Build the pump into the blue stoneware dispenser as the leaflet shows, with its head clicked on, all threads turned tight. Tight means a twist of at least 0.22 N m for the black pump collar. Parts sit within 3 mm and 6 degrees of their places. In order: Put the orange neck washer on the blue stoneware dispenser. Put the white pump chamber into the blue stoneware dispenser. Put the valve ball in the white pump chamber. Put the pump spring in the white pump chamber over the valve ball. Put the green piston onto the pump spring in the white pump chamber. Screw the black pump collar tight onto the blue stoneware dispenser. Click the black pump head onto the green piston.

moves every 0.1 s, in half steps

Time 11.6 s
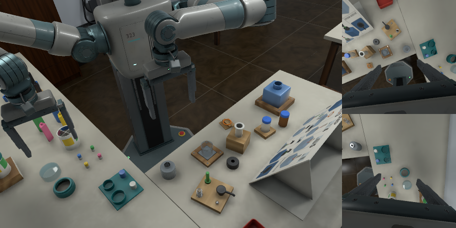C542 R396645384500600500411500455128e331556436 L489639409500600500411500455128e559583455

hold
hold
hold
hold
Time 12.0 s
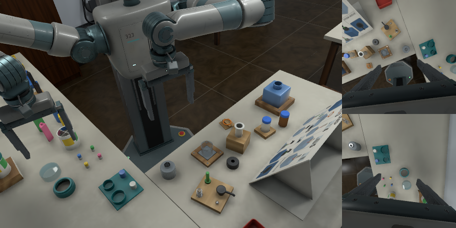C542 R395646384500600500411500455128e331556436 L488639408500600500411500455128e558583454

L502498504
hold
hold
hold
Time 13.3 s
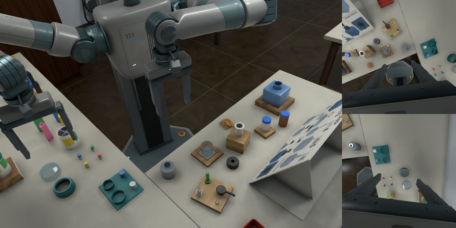C542 R395646384500600500411500455128e331556436 L489640410500600500411500455088e560584455

L577538569500500500464
L591548585500498500500
L598552592
L600552594e606536580
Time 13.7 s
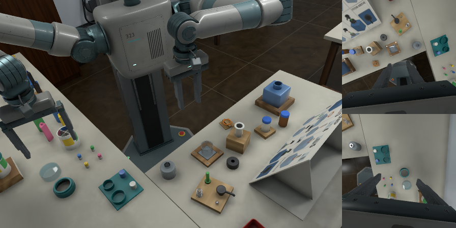C542 R395646384500600500411500455128e331556436 L504648423500600500411500455052e575589464

L602552594e603536588
L602552594502498500500
L600554594
L598560592500498500500
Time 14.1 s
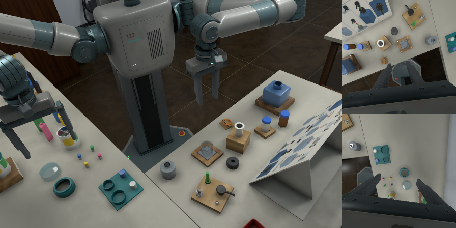C542 R395646384500600500411500455128e331557436 L520656437500600500411500454052e591594478

L595570589500498500500
L587582582e573558603
L578596575502498500500
L565610562
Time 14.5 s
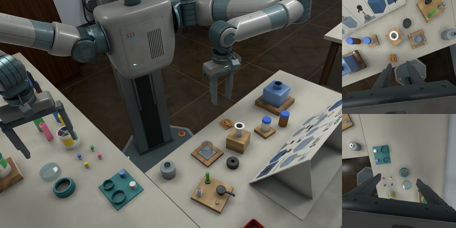C542 R395646384500600500411500455128e331557436 L534670450500600500412499453052e604604495

L553622550
L536630534500498498500
L524630523e511578525
L513610513
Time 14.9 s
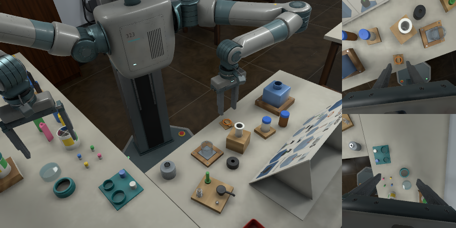C542 R395646384500600500411500455128e331557436 L540690455500600500412500452052e608617504

L505584509
L502550504
L500524502
hold
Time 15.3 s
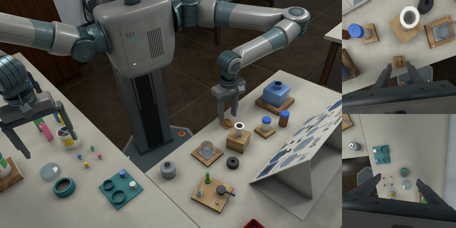C542 R395646384500600500411500455128e331556436 L540698455500600500412500452052e608623504

hold
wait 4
L500510500500500502500
L500522498
L500532498
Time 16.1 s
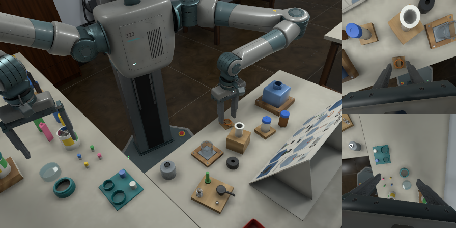C542 R395646384500600500411500455128e331556436 L540701455500600500412500452052e608624505

L500532500
L500524500
L500512502
hold
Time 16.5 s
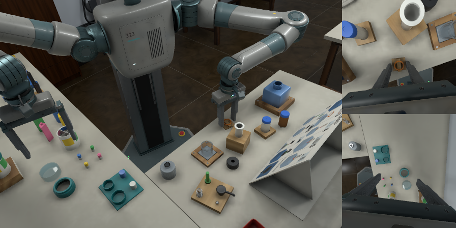C542 R395646384500600500411500455128e331556436 L540704455500600500412500452052e608627504

hold
hold
L500498502500500500482
hold
hold
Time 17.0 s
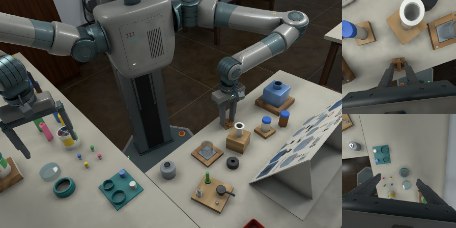C542 R395646384500600500411500455128e331556436 L540704455500600500412500452036e608627504

L500498502500500500497
hold
hold
L502500502
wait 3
L500478502
L502454502
L509416505498496500500
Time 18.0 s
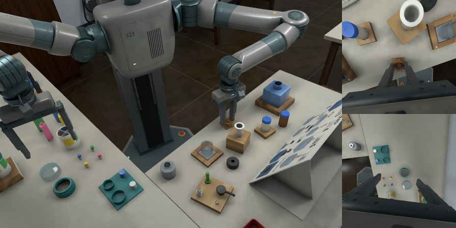C542 R395646384500600500411500455128e331556436 L540702455500600500412500452036e608626505

L521388512500494500500e515430526
Re504502498 L546374521500490500500e520422555
L569376532500490500500e525424581
L594396543500488500500
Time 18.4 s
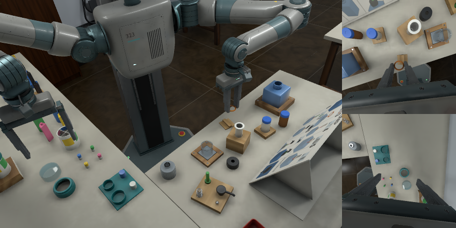C542 R395646384500600500411500455128e331557436 L546684457500600500414499448036e611614511

L613418551500488500500
L628444557500486500500
L636462560500486500500
L640474562502486500500e510502640
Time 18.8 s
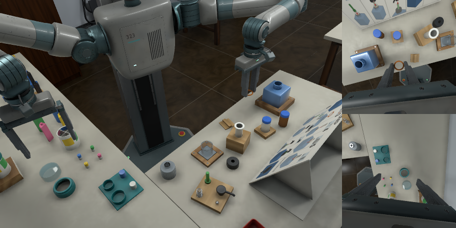C542 R395646384500600500411500455128e331557436 L562674464499600499418499443036e615611533

L642480562502486500500e503502633
L642484562500488498500
L636488562500488498500
L617490553
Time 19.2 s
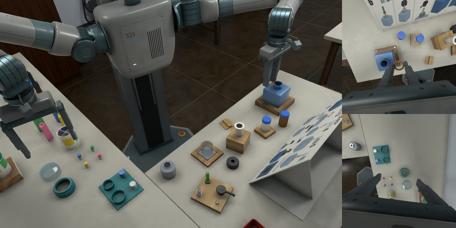C542 R395646384500600500411500455128e331556436 L584671473499600499422499438036e615612554

L590492540500494498500
L555496526
hold
L507498505
